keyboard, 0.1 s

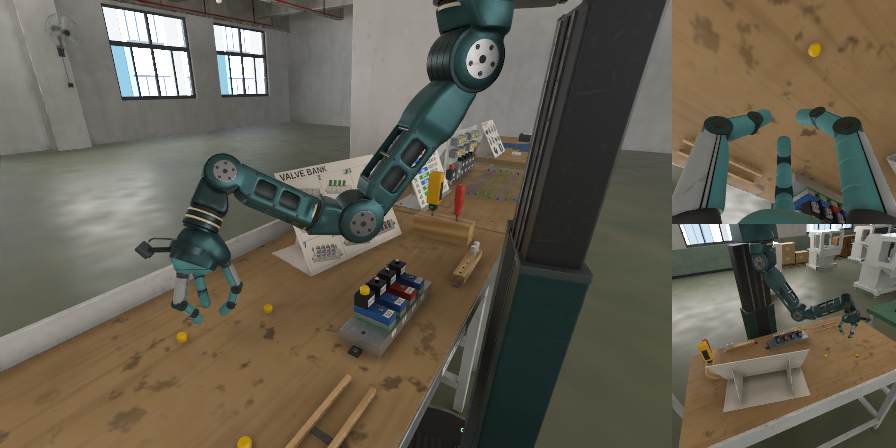R -230 379 515, -1 100 0, 45 0 89, 34, tips 0 -26 153, 22 13 152, -22 13 152. Base. Camera 493, 0 38 93, 100 -1 0

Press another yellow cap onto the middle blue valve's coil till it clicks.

> a4 r3 w2 e1
